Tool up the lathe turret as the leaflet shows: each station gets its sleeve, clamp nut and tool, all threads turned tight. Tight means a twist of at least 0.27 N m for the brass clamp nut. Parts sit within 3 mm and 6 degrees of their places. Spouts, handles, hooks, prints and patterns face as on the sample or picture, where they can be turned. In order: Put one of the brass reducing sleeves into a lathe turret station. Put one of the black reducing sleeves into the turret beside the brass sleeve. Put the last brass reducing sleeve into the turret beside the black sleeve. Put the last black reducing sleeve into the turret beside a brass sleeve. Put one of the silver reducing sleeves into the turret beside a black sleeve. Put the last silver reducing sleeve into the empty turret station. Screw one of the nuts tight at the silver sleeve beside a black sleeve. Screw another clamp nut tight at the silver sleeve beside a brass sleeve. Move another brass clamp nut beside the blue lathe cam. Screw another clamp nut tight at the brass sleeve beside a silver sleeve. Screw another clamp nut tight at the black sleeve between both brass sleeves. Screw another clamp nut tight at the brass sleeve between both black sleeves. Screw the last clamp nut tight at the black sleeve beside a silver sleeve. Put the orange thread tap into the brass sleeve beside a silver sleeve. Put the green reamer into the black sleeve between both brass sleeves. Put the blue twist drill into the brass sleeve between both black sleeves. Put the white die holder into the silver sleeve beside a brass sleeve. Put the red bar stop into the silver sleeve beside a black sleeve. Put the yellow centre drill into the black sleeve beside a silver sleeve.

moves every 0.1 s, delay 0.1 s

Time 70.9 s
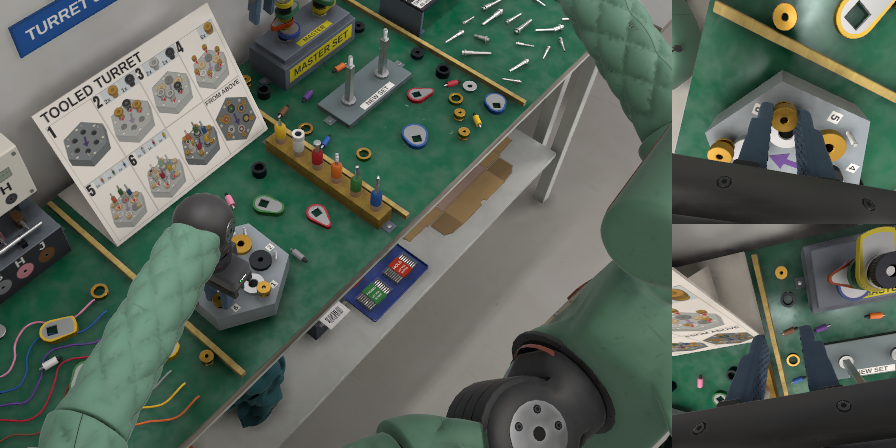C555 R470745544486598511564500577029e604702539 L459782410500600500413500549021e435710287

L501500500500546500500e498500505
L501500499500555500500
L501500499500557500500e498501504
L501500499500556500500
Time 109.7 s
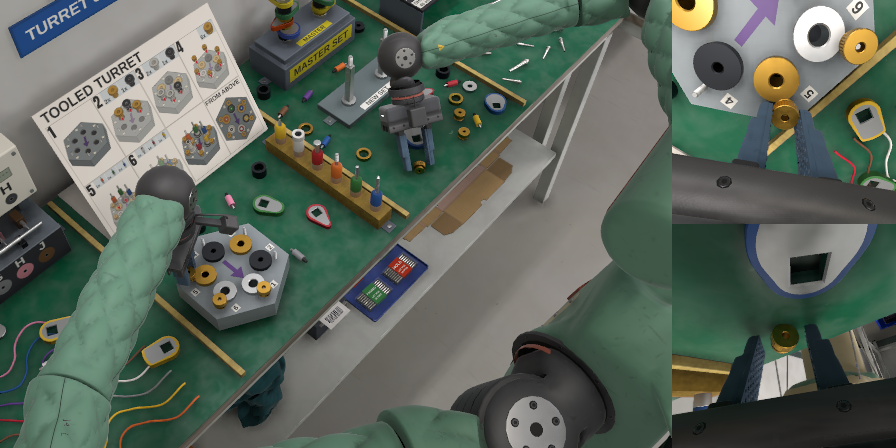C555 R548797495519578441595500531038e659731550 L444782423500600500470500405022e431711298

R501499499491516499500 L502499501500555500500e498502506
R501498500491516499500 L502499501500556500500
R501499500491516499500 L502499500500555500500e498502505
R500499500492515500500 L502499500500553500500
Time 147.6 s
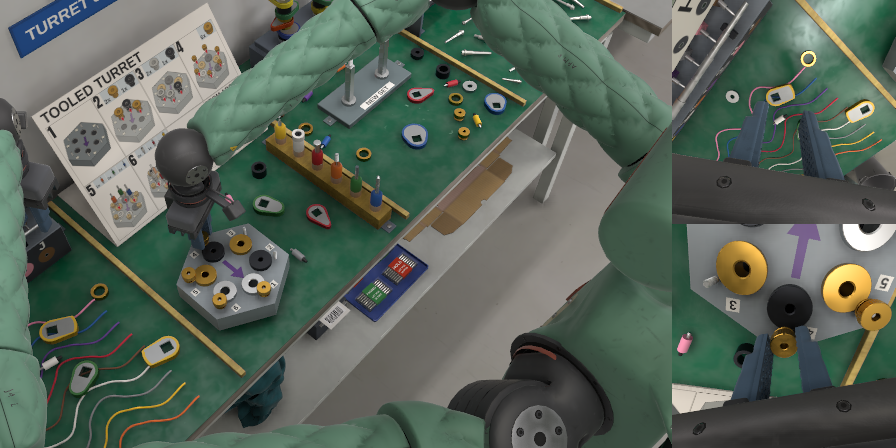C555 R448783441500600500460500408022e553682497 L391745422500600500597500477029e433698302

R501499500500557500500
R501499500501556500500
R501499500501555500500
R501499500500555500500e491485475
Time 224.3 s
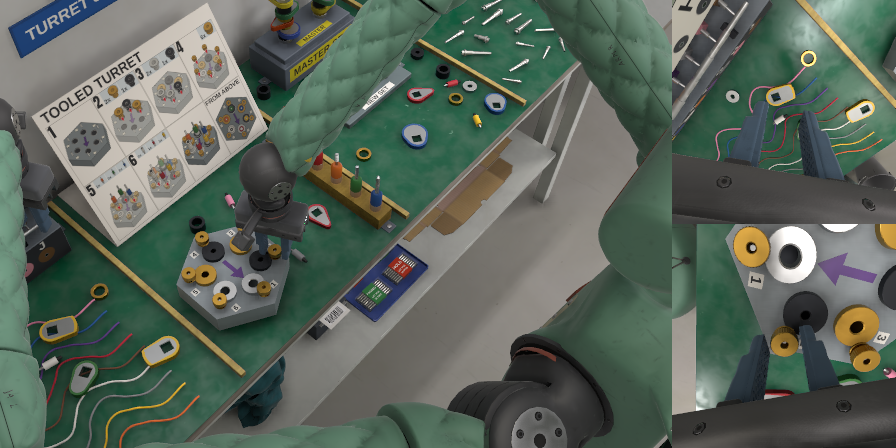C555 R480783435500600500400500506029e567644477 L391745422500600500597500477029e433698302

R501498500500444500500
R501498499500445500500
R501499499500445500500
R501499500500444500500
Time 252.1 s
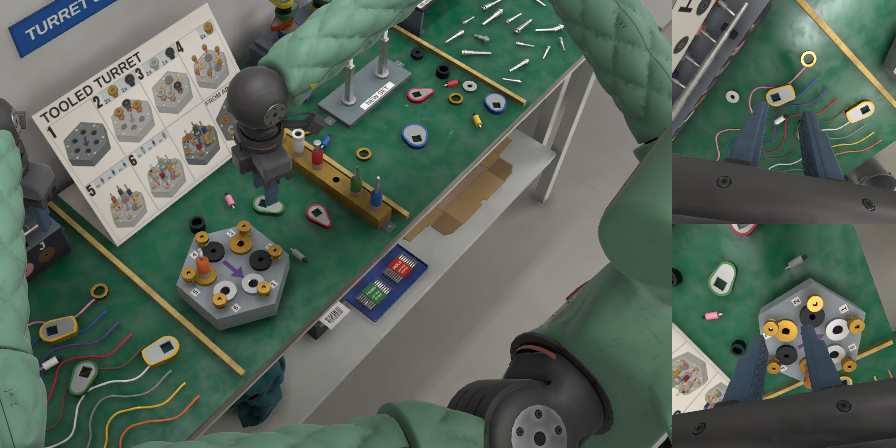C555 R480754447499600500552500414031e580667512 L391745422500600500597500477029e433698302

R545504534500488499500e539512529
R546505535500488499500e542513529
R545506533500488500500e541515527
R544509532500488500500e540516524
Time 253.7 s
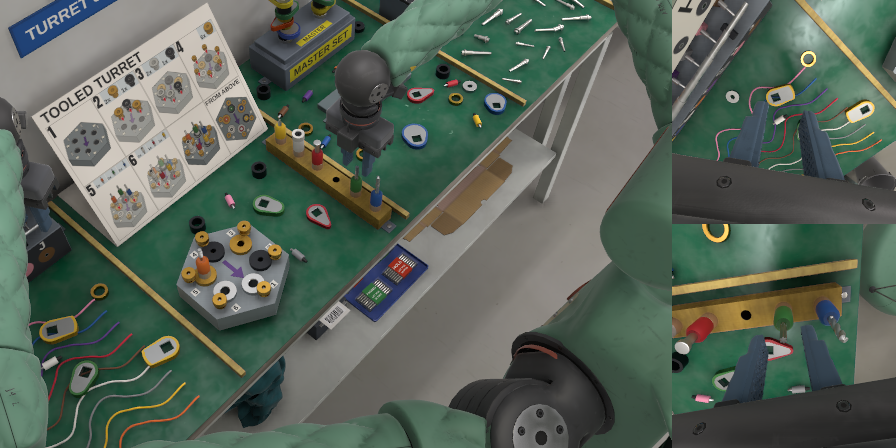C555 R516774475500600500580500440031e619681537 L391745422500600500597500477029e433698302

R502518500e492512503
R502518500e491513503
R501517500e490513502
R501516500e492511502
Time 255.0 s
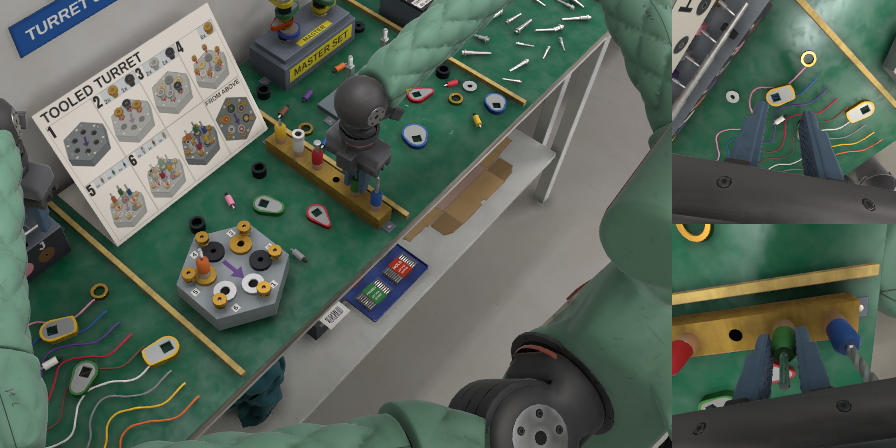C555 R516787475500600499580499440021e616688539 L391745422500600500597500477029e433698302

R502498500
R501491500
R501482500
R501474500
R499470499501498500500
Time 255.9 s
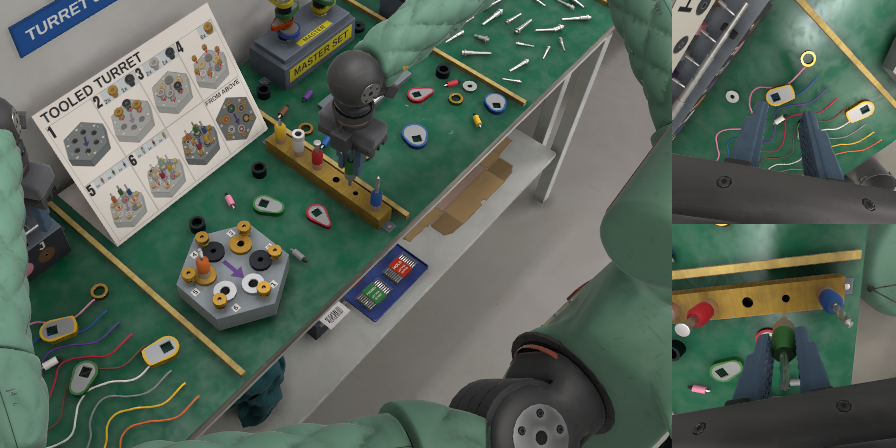C555 R511770472501600499583499445020e615679535 L391745422500600500597500477029e433698302

R458483473500494501500e452498481
R457486473500494501500e451499478
R457488472500494501500e451502477
R457490472500494500500e451506476
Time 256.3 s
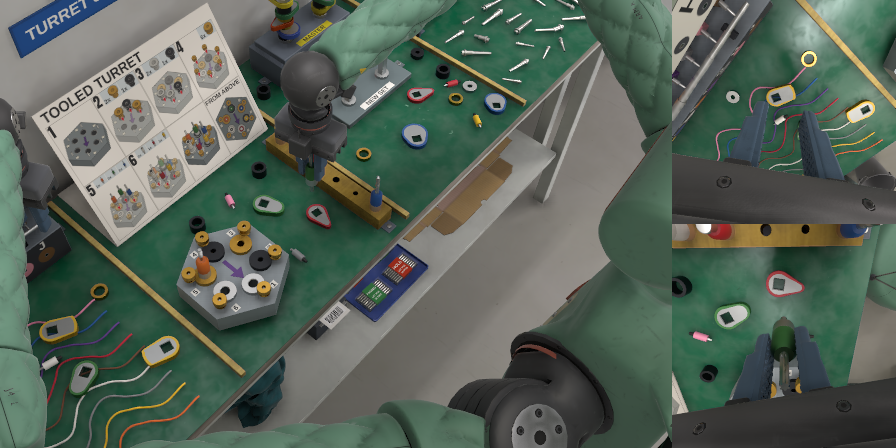C555 R493763461500600500588499452020e597677527 L391745422500600500597500477029e433698302

R456491472500494501500e451508474
R455493472500494501500e452510473
R455495472500494501500e453511471
R456499472500494501500e453515470
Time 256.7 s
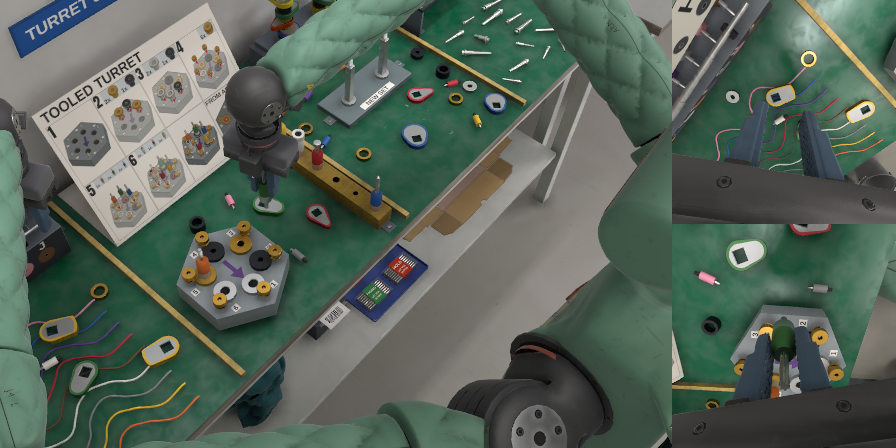C555 R474760449501600500592499460020e578678517 L391745422500600500597500477029e433698302

R460507474500494501500e456519471
R465515478500494501500e461521474
R479522487500496501500
R493525495500497501500
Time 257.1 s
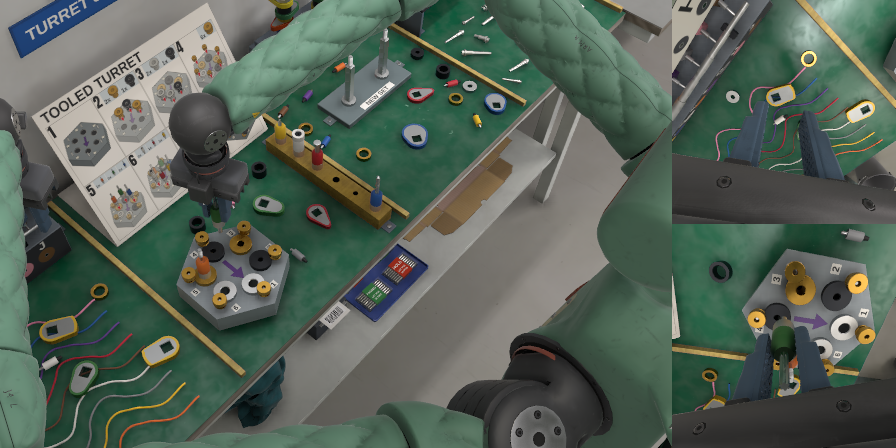C555 R455763438500600500595499469020e561683505 L391745422500600500597500477029e433698302

R500516500
R502504500
R502498500
hold
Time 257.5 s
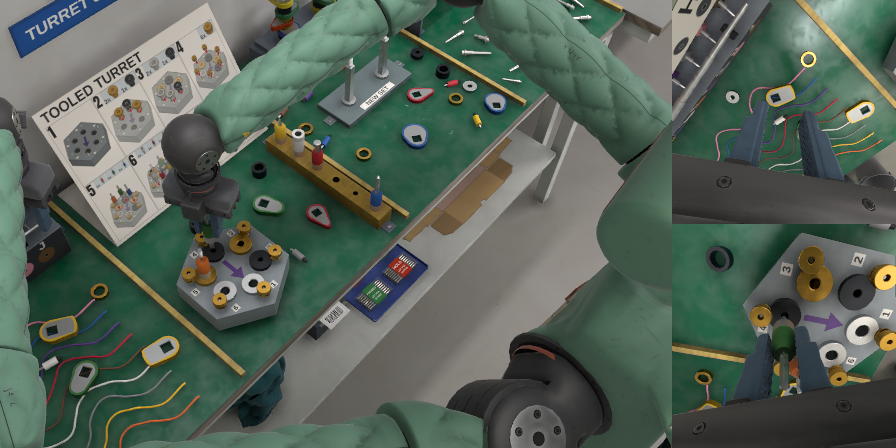C555 R453770437500600499596500472020e558687504 L391745422500600500597500477029e433698302

R501499500
R501502500
R502504501
R502505501
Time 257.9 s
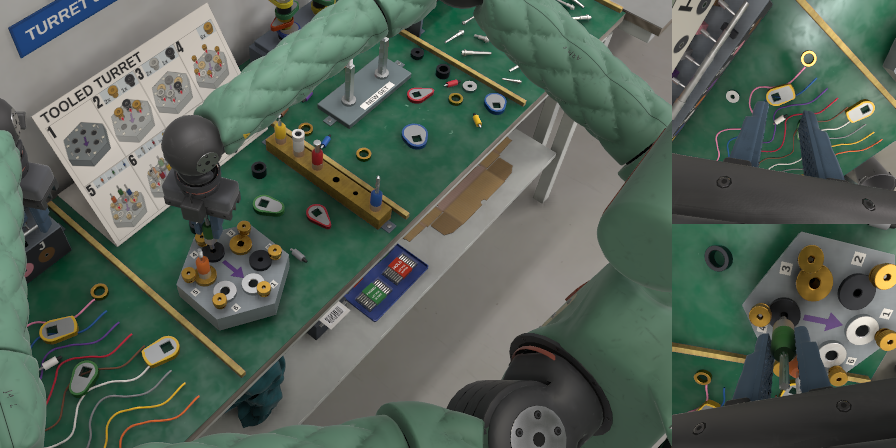C555 R453771437500600499596500472020e557687504 L391745421500600500597500477029e433698302

R502505500
R501506499
R501509500
R501510500
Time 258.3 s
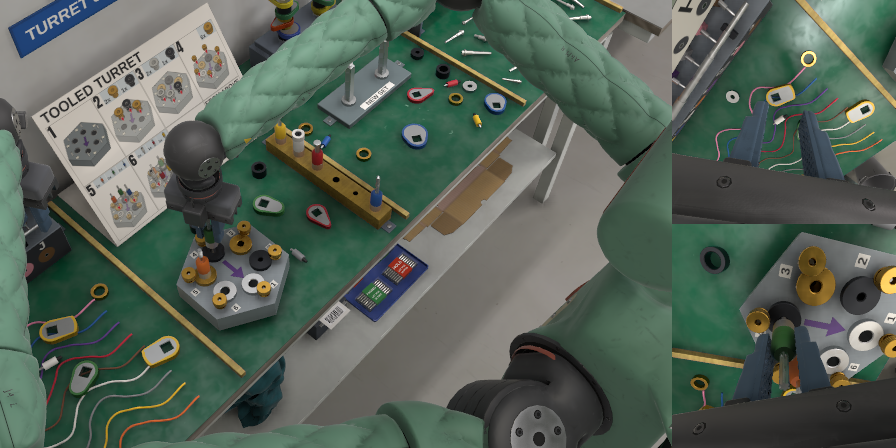C555 R453775437500600499596500472020e557690504 L391745422500600500597500477029e433698302

R501509500
R502506500
R502504500
hold
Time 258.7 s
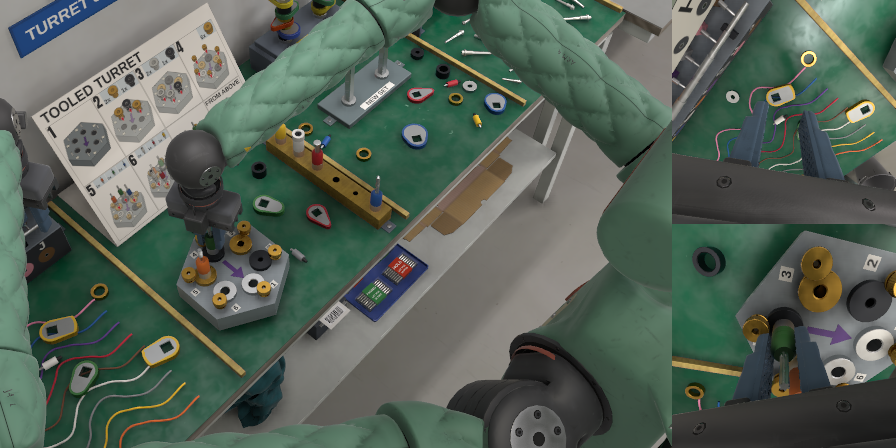C555 R453779437500600500596500472020e556692504 L391745422500600500597500477029e433698302

hold
R501501500
hold
R501501500500500500511
hold
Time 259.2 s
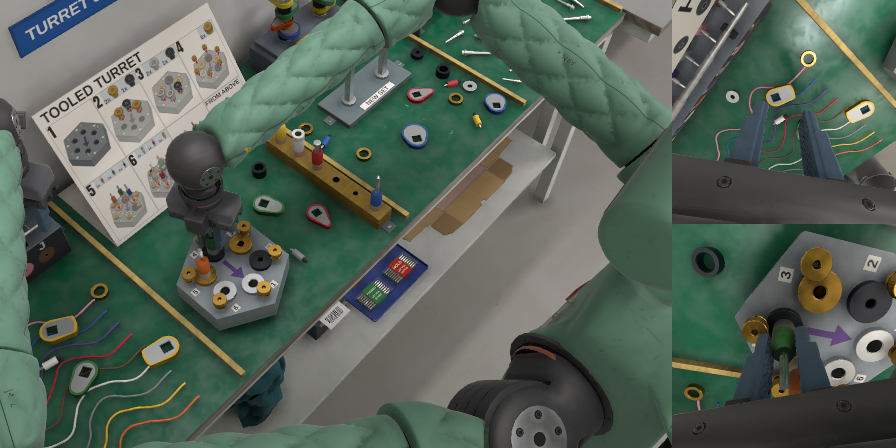C555 R453779437500600500596500472020e556692504 L391745422500600500597500477029e433698302

hold
hold
R502495500
R502484500
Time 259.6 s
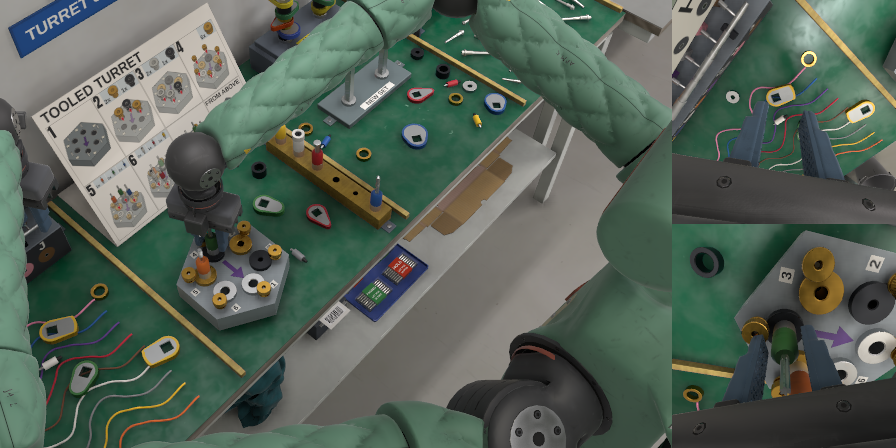C555 R453780437500600500596500472031e556692504 L391745422500600500597500477029e433698302

R501471500
R501458500e501484494
R504452501500499500500
R514452504500497500500
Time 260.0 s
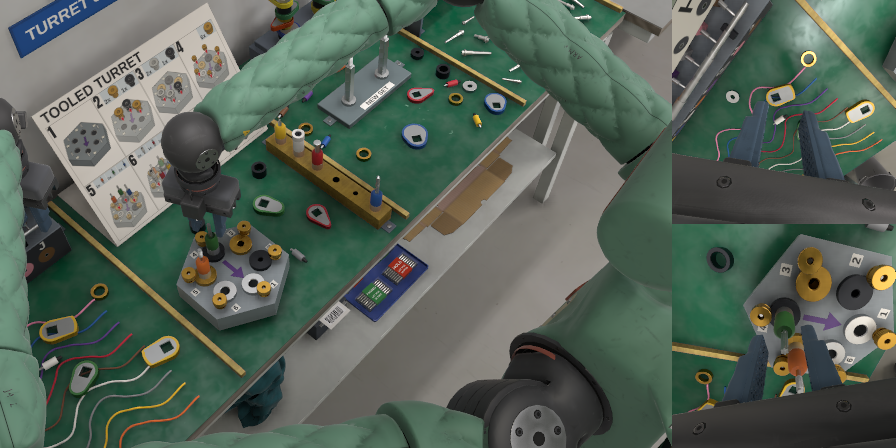C555 R453767437500600500596500472031e558687504 L391745422500600500597500477029e433698302

R526462510500495500500
R538476516500494500500
R547488520500494499500
R550497521500495499500e534499526
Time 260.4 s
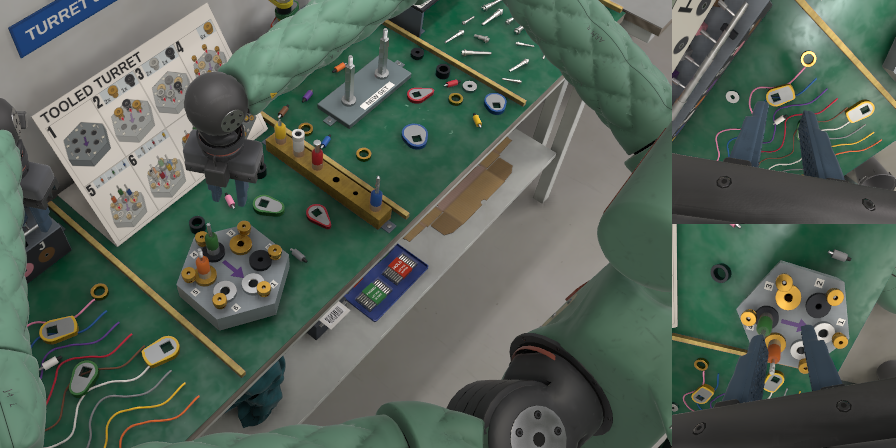C555 R466753442500600500598500479031e569678510 L391745422500600500597500477029e433698302

R550500520500495500500e535500525
R551502520500494500500e537503526
R550504520500494499500e536506525
R551506521500494499500e538508525
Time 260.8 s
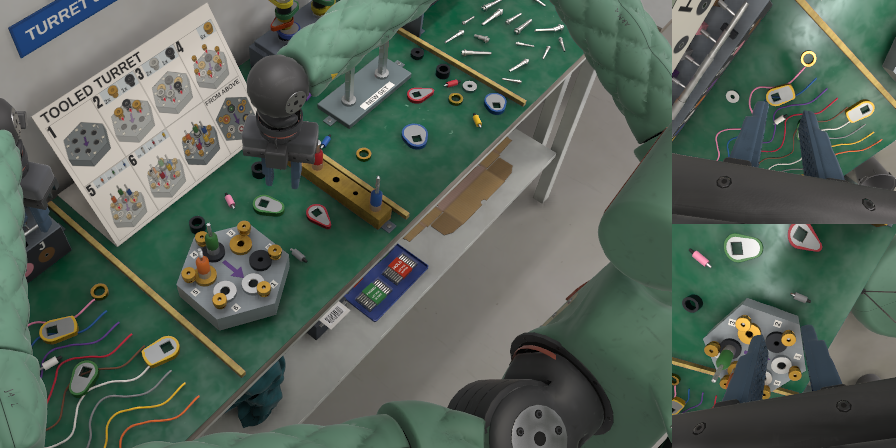C555 R489754452500600500599500488031e591676524 L391745421500600500597500477029e433698302

R551507521500495499500e540510524
R551509520500495500500e541511523
R550511519500494500500e541513521
R548515519500494499500e538515519
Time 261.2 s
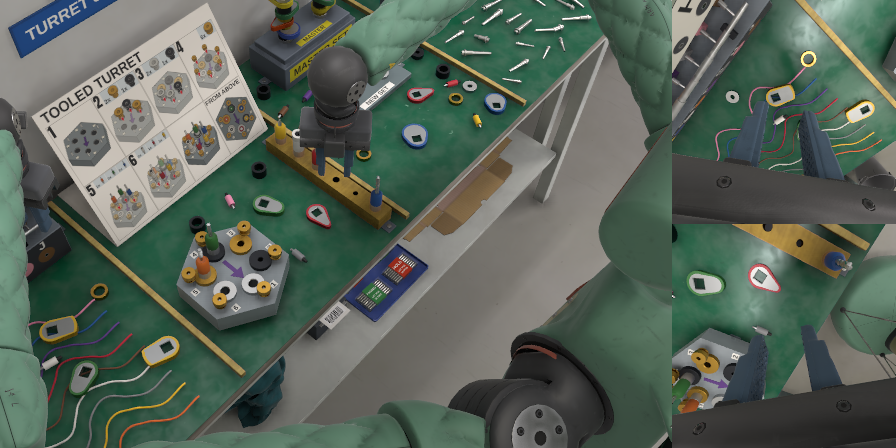C555 R508757459499600500600501496031e606678532 L391745422500600500597500477029e433698302

R544519518500494499500e535517517
R532522513500495499500
R519522507500495500500
R508514502
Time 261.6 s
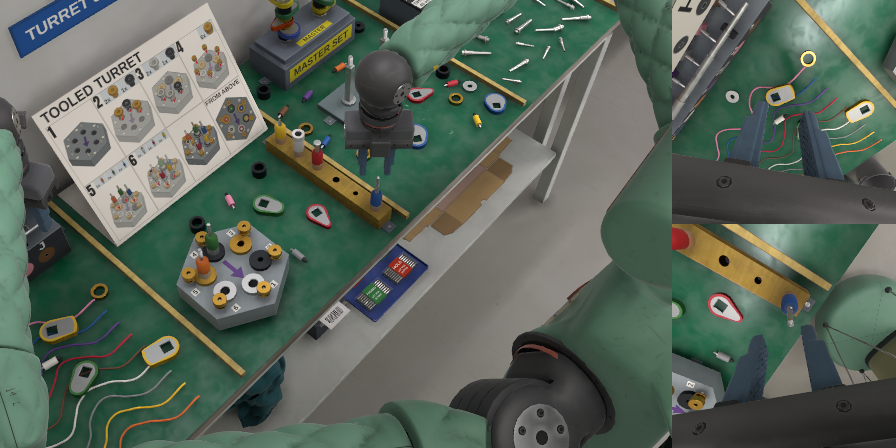C555 R524766466500600500600500504031e622684539 L391745422500600500597500477029e433698302

R503504501
hold
hold
hold
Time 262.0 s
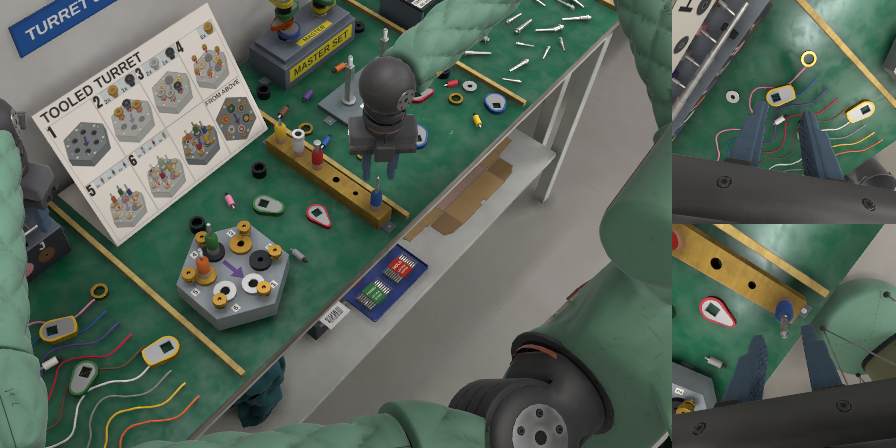C555 R525769466500600500600500506031e624686540 L391745422500600500597500477029e433698302

R501509500
R501519501
R502523501e491514502
R502523501e492513502
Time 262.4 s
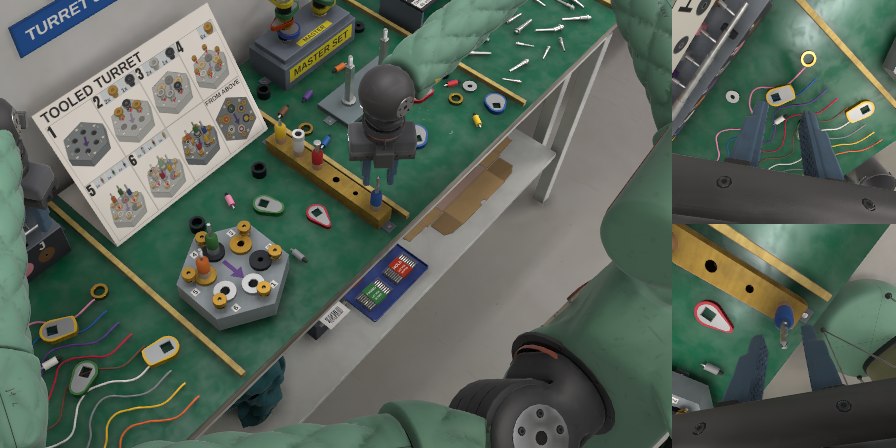C555 R525775467500600500600500506031e622690541 L391745422500600500597500477029e433698302

R502523501e491514502
R501522500
R501518500
R502513500
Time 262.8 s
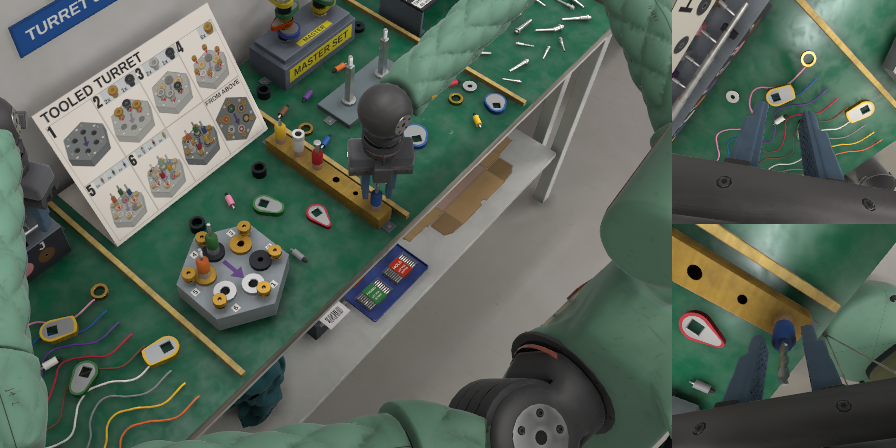C555 R525784467500600500600500506031e620693542 L391745422500600500597500477029e433698302

R501506499
R501501499
R501499500
hold
R501499500500500500468
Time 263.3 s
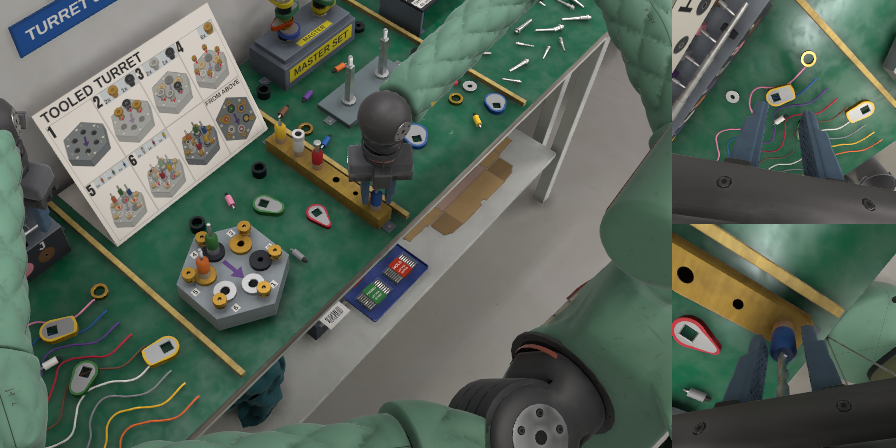C555 R525787467500600500600500506031e619696542 L391745422500600500597500477029e433698302

hold
hold
hold
R501497500
R501490500
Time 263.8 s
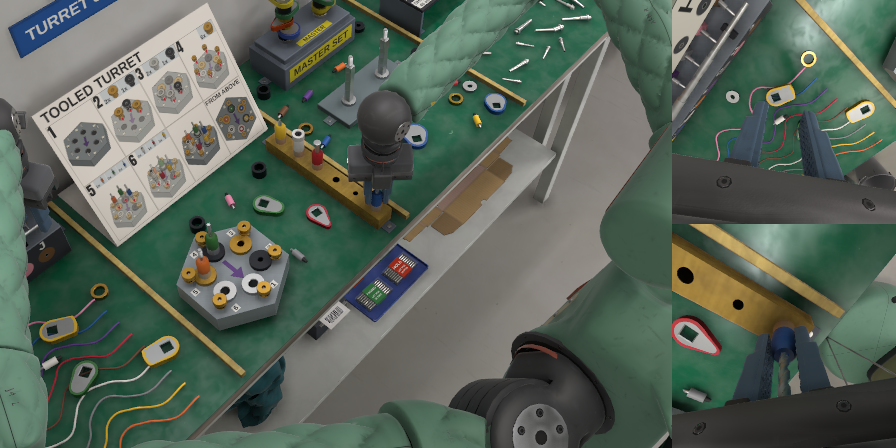C555 R525787467500600500600500506020e619696542 L391745422500600500597500477029e433698302

R501481500
R501474499500499500500
R499468499e500486495
R487464494500498500500e489483492
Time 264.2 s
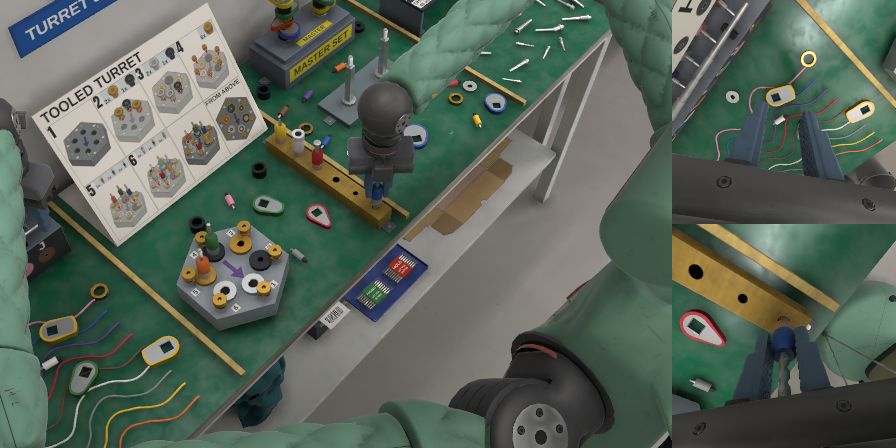C555 R525781467500600500600500506020e621693542 L391745422500600500597500477029e433698302

R475464488500497500500e475485488
R462470483500496500500e461489485
R455478480500496500500e453494483
R452484479500497500500e450498481
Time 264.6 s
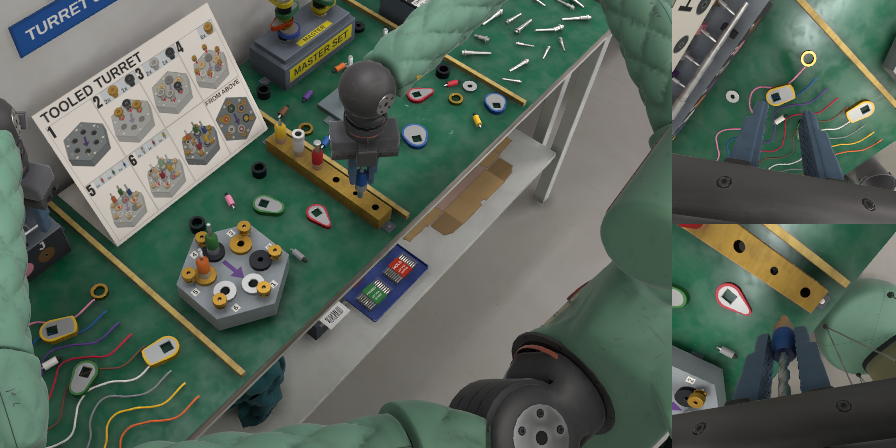C555 R512766461501600500599499511020e607684535 L391745421500600500597500477029e433698302

R452487478500497501500e450500479
R453489478500496501500e451503478
R451490477500496501500e450504475
R451494478500497501500e450507473
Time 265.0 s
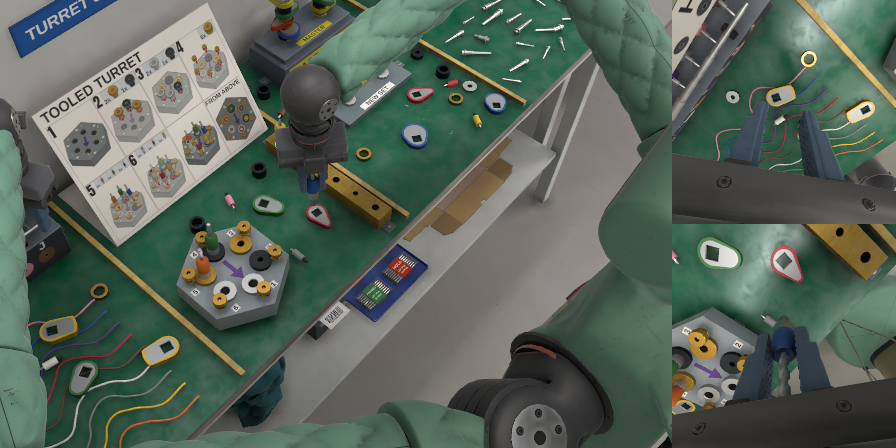C555 R491761452501600500599499516020e587683525 L391745422500600500597500477029e433698302

R450497478500497501500e451509472
R453504479500497501500
R459513482500497501500
R475521489500497501500
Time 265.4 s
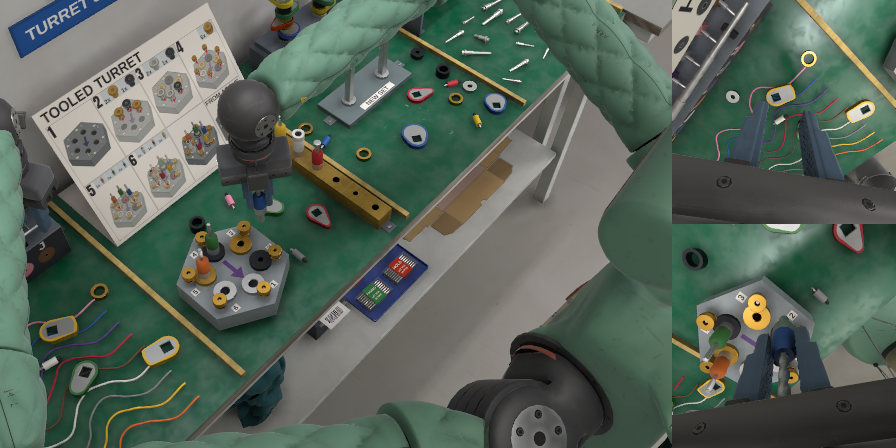C555 R470762443501600500598499521020e569686514 L391745422500600500597500477029e433698302

R490525495500498501500
R500516499
hold
R502499500
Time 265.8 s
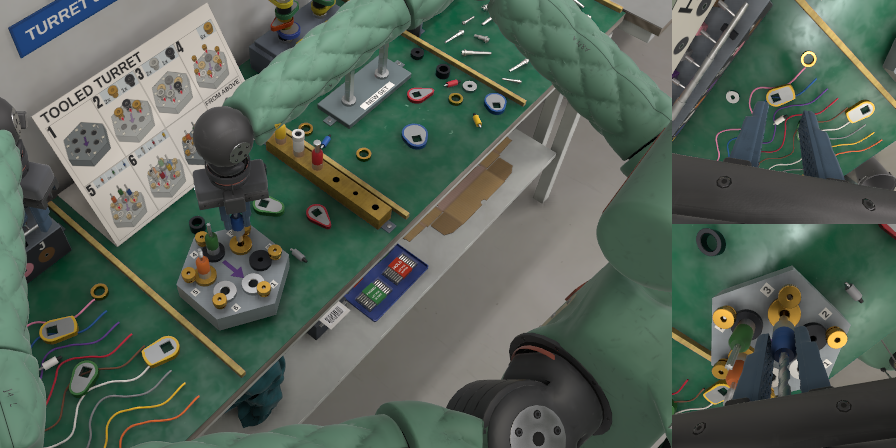C555 R465771440500600500597500523020e566691513 L391745422500600500597500477029e433698302

hold
hold
hold
R501500501
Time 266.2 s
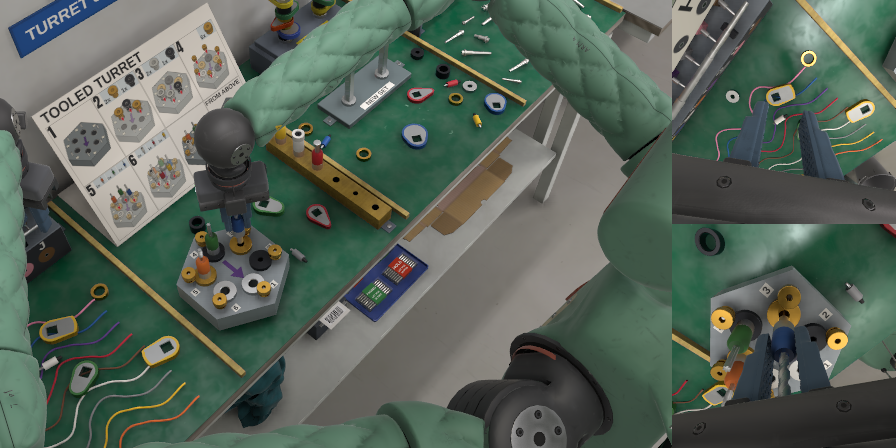C555 R465771440500600500597500523020e566691513 L391745421500600500597500477029e433698302

R501503501
R501504501
R501504500
R501506500
